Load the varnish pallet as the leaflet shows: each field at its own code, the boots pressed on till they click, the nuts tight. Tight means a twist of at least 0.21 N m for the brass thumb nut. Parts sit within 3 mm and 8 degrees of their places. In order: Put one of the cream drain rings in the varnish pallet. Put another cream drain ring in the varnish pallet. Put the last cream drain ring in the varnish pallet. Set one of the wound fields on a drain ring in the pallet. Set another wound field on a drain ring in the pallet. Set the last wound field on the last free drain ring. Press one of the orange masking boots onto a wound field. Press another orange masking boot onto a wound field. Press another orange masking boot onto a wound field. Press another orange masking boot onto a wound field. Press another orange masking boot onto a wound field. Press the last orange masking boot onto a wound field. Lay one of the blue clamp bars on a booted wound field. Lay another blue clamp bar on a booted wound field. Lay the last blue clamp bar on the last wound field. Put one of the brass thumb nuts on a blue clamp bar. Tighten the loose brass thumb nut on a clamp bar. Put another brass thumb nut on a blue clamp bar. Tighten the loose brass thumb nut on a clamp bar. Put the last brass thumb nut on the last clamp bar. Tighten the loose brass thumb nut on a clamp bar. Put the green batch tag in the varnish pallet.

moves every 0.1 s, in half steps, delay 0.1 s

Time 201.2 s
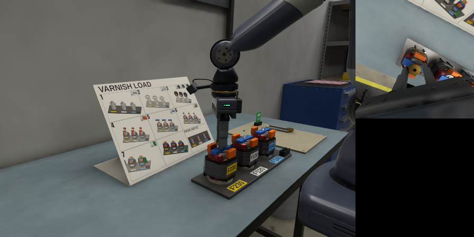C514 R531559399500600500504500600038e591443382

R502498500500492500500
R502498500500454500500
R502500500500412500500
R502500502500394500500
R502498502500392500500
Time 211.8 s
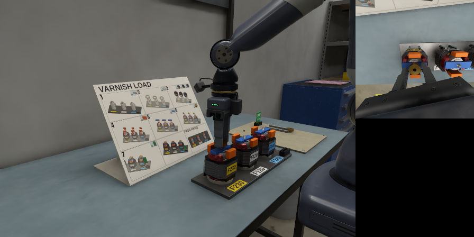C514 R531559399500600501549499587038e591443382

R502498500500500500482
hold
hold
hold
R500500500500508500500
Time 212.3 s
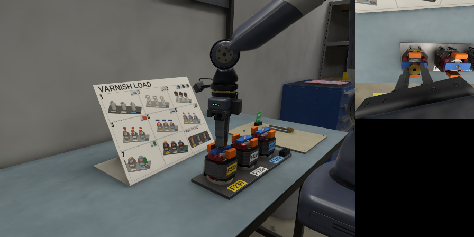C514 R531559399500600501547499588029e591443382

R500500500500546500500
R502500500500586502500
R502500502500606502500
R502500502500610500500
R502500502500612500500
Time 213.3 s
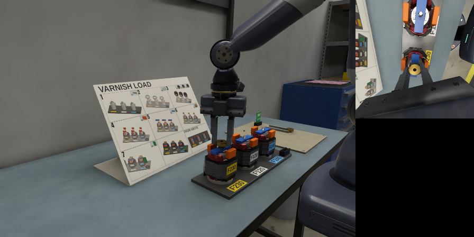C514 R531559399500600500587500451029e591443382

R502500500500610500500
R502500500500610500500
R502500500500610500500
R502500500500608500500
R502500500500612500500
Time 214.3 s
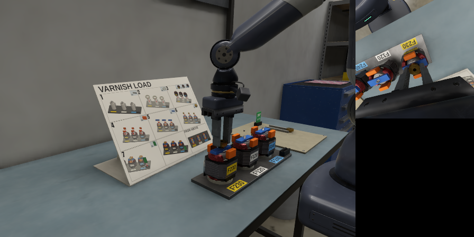C514 R531559399500600500415500448029e591443382

R502500500500608500500
R502500500500610500500
R502500500500610500500
R502500500500610500500
R502500500500610500500
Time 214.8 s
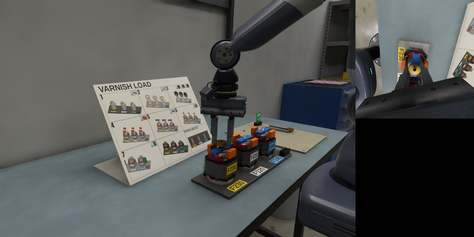C514 R531559399500600500412500547029e591443382

R502500500500608500500
R500500500500610500500
R500500500500604500500
R500500500500564500500
R500500500500522500500
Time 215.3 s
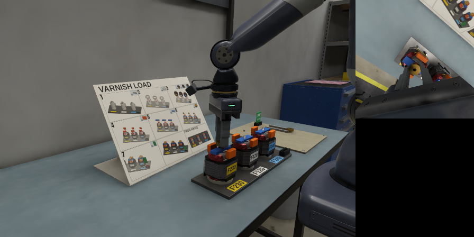C514 R531559399500600500494500600029e591444382

hold
hold
R500500500500500500510
R500500500500500500509
hold
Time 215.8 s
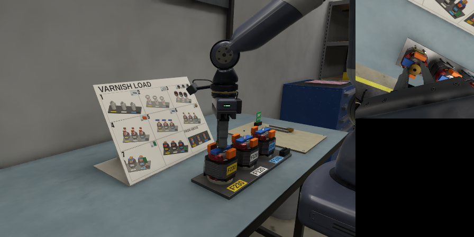C514 R531559399500600500504500600036e591444382

hold
R502498502500474500500
R502498502500430500500
R502498500500402500500
R502500500500392500500
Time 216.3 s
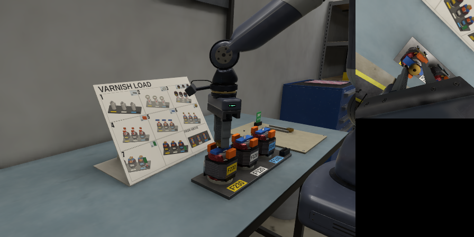C514 R531559399500600500469500595038e591444382

R502500500500392500500
R502500500498390500500
R502498500498392500500
R502498500500392500500
R502500500500392500500
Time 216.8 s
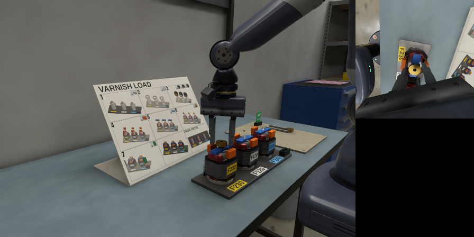C514 R531559399500600500403500522038e591444382

R502500500500390500500
R502500502500390500500
R502498500500390500500
R502498500498390500500
R502500500498392500500
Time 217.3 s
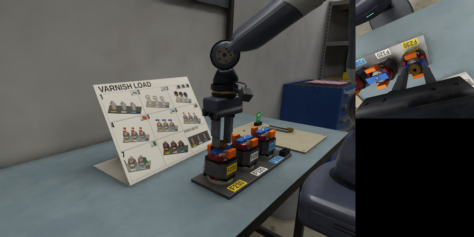C514 R531559399500600501432501427038e591444382

R502500502500392500500
R502500500500390500500
R502498500500390500500
R500498500500390500500
R500500500500390500500
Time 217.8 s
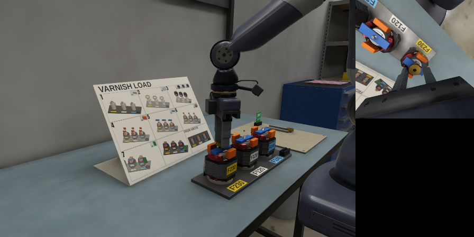C514 R531559399500600500528500404038e591444382

R502500500500392500500
R502500500500392500500
R502498502500392500500
R502498502500390500500
R502498500500390500500
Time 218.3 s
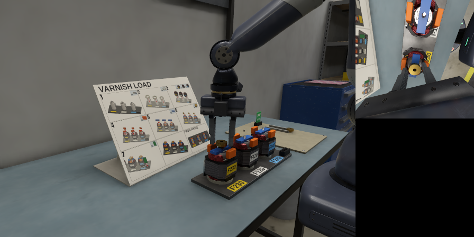C514 R531559399500600500597500475038e591444382

R502500500500390500500
R502500500500392500500
R502500500498392500500
R502498500498390500500
R502498502500414502500
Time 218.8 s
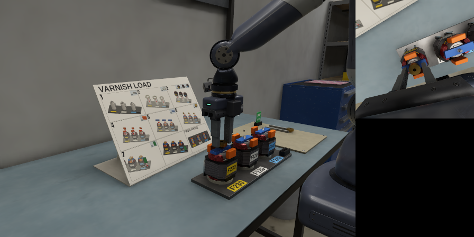C514 R531559399501600500570500571038e591444382

R500500500500458502500
R502500500500490500500
hold
R502498500500500500482
hold
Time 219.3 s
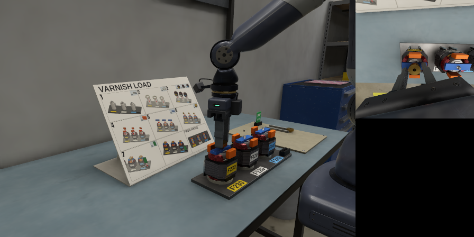C514 R531559399500600500547500588038e591444382

hold
hold
hold
hold
R502500500500526500500
R502500500500570500500
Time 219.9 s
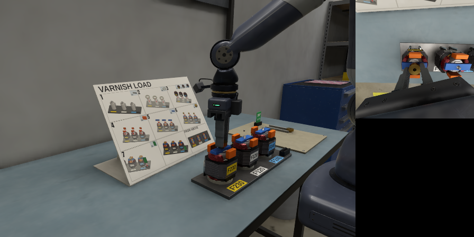C514 R531559399500600500549500587029e591444382

R502500500500600500500
R502500502500610500500
R502500502500610500500
R502500502500608500500
R502500502500610500500
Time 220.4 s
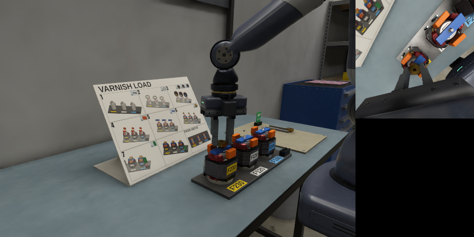C514 R531559399500600500599500511029e591444382

R502500502500608500500
R502500502500608500500
R502500502500610500500
R502500500500612500500
R502500500500610500500
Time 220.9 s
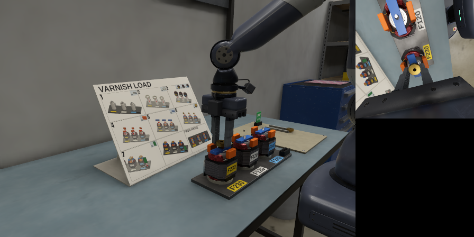C514 R531559399500600500560500420029e591444382

R502500500500608500500
R502500500500610500500
R502500500500610500500
R502500500500610500500
R502500500500610500500
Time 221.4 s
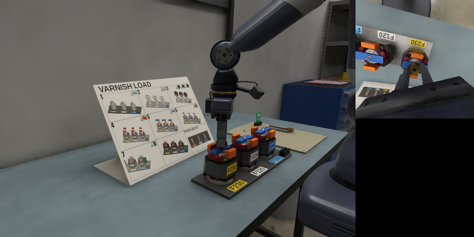C514 R531559399500600500461500408029e591444382

R502500500500608500500
R502500500500610500500
R502500500500610500500
R502500500500608500500
R502500500500610500500
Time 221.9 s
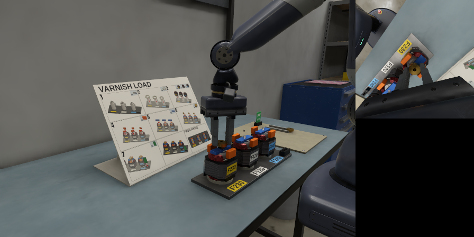C514 R531560399500600501401500486029e591444382

R502500500500610500500
R502500500500610500500
R502500500500608500500
R502500500500608500500
R500500500500610500500
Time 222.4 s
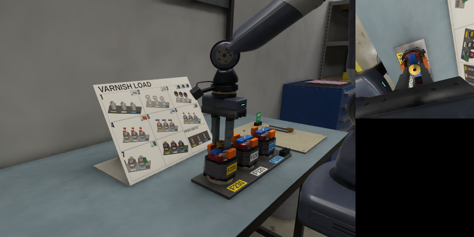C514 R531560399500600501430500572029e591444382

R500500500500610500500
R500500500500584500500
R500500500500542500500
hold
hold
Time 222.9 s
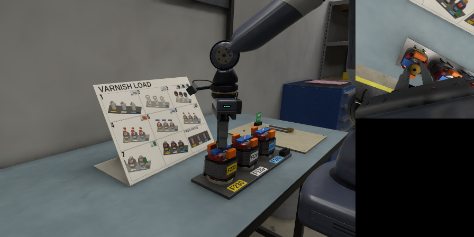C514 R531560399501600500504500600029e591444382

R500500500500500502510
R500500500500500502509
hold
hold
R504498501500492500500
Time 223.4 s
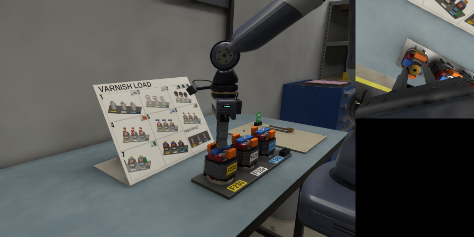C514 R531560399500600500504500600038e591444382

R504498501500454500500
R502500502500414500500
R500500502500398500500
R500500500500394500500
R502498500500392500500
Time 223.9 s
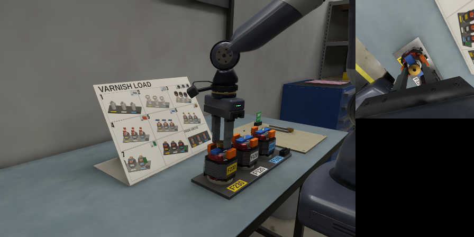C514 R531560399500600500444500583038e591444382

R502498500500396500500
R502500500500394500500
R502500500500392500500
R502500500500394500500
R502498500500394500500
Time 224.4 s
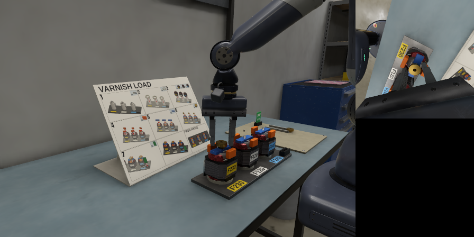C514 R531560399500600500400500496038e591444382

R502498500500394500500
R502500500500392500500
R502500502500394500500
R502500502500394500500
R502498500500396500500
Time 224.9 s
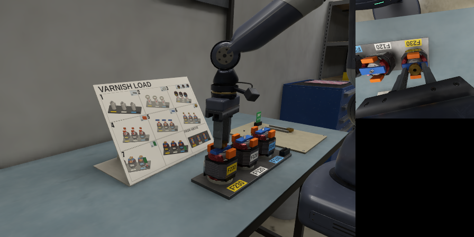C514 R531560399500600501442500418038e591444382

R502498500500394500500
R502500500500394500500
R500500500500394500500
R502500500500396500500
R502498500500394500500
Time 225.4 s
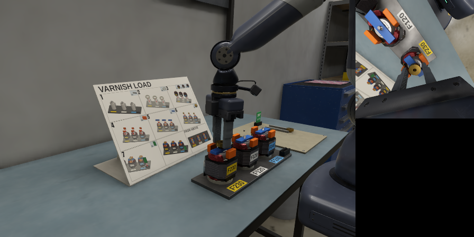C514 R531560399500600500548500412038e591444382

R502498500500394500500
R500500500500394500500
R500500500500394500500
R502498502500394500500
R502498502500394500500
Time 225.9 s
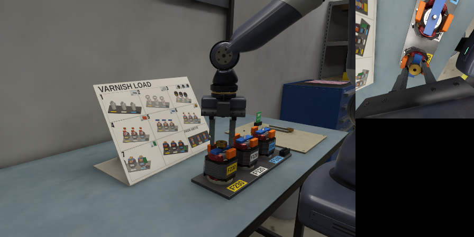C514 R531560399500600500600500494038e591444382

R502500500500396500500
R502500500500394502500
R502498500500402502500
R502498500500438500500
R502500500500478500500
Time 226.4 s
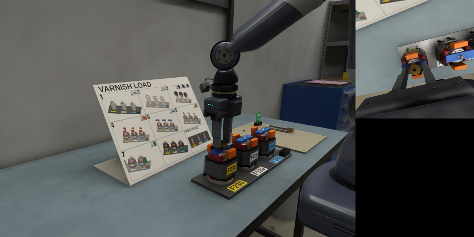C514 R531560399500600500569500573038e591444382

hold
R502498500500500500482
hold
hold
hold
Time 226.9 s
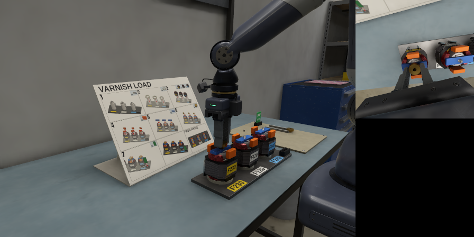C514 R531560399500600500561500579029e591444382

R500500502500508500500
R500500502500544500500
R502500502500584500500
R502500502500602500500
R502500502500604500500
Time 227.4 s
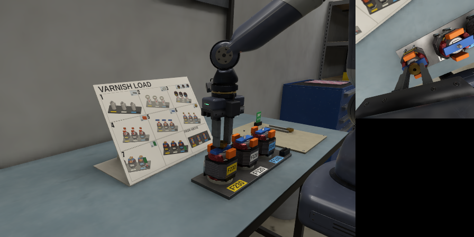C514 R531560399500600500588500547029e591444382

R502500502502606500500
R502500502502606500500
R502500502500604500500
R502500502500604500500
R502500502500602500500
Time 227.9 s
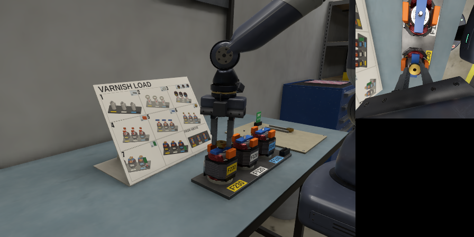C514 R531560399500600500587500452029e591444382

R502500502500604500500
R502500500500604500500
R502500500500604500500
R502500500500606500500
R502500500500604500500
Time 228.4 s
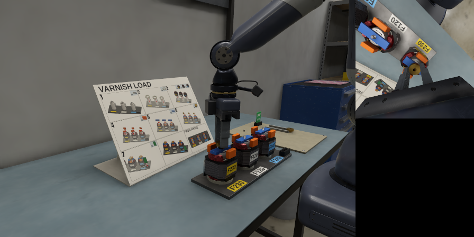C514 R531560399500600500508500400029e591444382

R502500500500606500500
R502500500500606500500
R502500500500606500500
R502500500502604500500
R502500500500604500500
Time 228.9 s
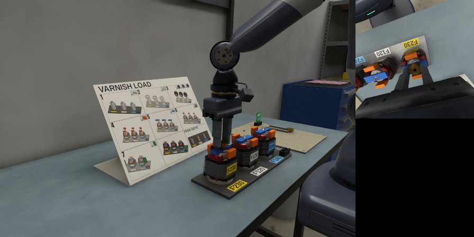C514 R531560399500600500422500438030e591444382

R502498500500606500500
R502498502500608500500
R502498502500608500500
R502500500500606500500
R502500500500606500500
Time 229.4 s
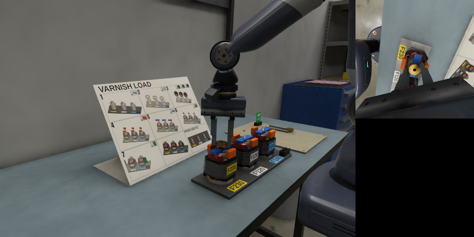C514 R531560399500600500403500522029e591444382

R502500500500608500500
R502500500500604500500
R502498500500594500500
R502498500500580500500
R502500500502556500500
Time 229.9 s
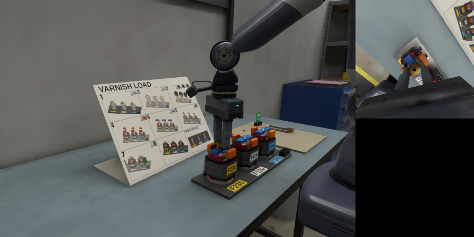C514 R531560399500600500469500595030e591444382

R500500500500534500500
R500500500500518500500
R502500500500508500500
R502500500500504500500
hold
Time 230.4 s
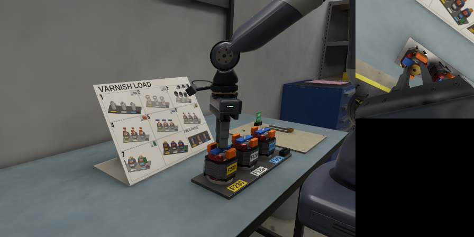C514 R531560399500600501491499600029e591444382

hold
R502500500500502500513
hold
hold
hold
R501488504500498500500
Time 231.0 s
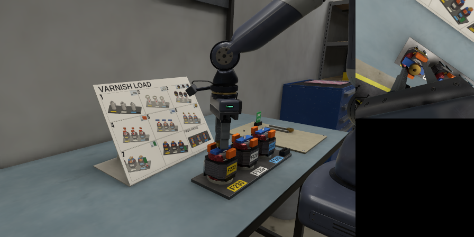C514 R531560399500600500492500600042e591444382

R503468508500494500500
R505464533500486500500
R510478570500474500500
R512496597498466500500
R515508605500464500500
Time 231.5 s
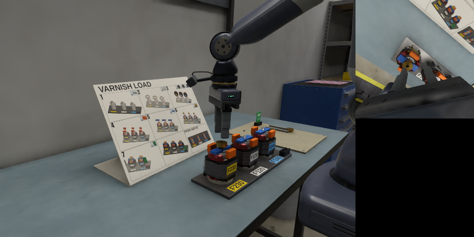C514 R532554407500600500481500598042e594443383

R523516604500466500500
R534518602500466500500
R544520601502464500500
R553520593502464500500
R562520590502464500500
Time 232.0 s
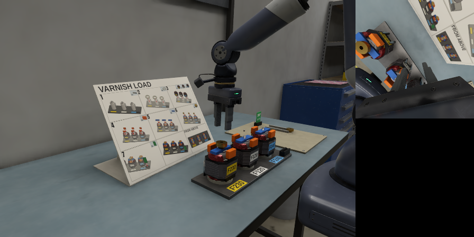C514 R539558435500600499450501586042e591446395

R566520584502464500500
R569520581502466500500
R575520580500466500500
R576520576500466500500
R576520574502466498500
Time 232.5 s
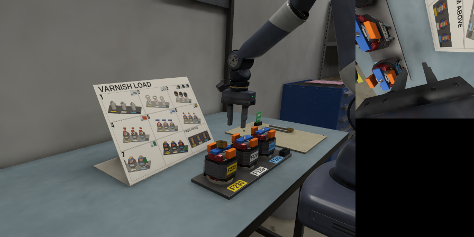C514 R557564458499600499424500565042e594448407

R576518574502466498500
R578518576500466500500
R578520576500466500500
R576520576502466498500
R576518576502466498500
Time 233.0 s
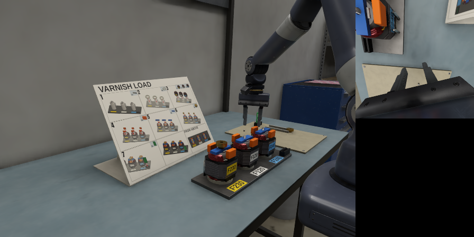C514 R578569479499600499407500538042e599454420

R576518574502466500500
R576520574500466500500
R572518571500466498500
R558514557502472498500
R539508538502482500500
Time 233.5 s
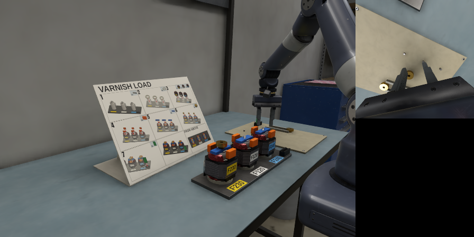C514 R599575499500600499400500506042e607463435

R521504521500490500500
R511502510
R506500503
R502498500502500500500
hold
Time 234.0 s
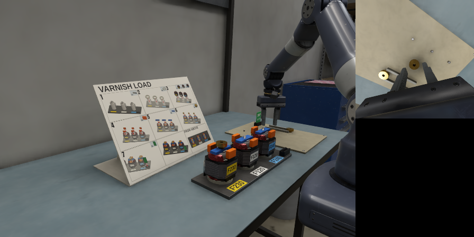C514 R605576506500600499400500496042e610466439

hold
R500500498
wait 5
R498498498
hold
hold
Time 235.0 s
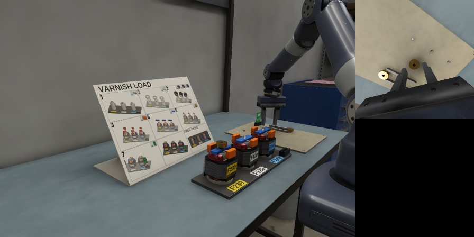C514 R604576506500600500400500496042e610466439

hold
R503516496
R503530496
R503532496
R500526498
R500514498
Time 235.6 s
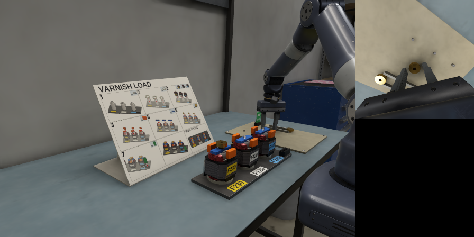C514 R605582505500600500400500496042e610468441

hold
hold
R500498498500500498478
hold
hold
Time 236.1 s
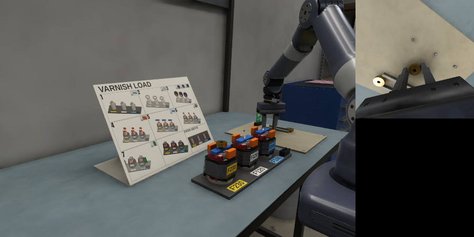C514 R605583505501600500400501496031e610469442

hold
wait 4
R500478498500498500500
R499452494500492500500
R489426480500482500500
R479414463500472500500
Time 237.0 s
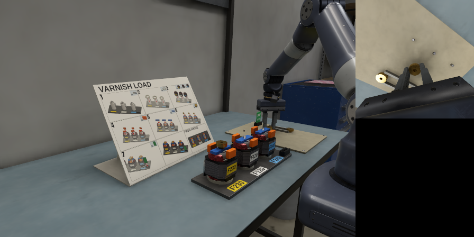C514 R605578505501600500400501494029e610466439

R466420442500466500500
R456438427500464502500
R449456418500464502500
R448468412500466500500
R447478409500466500500
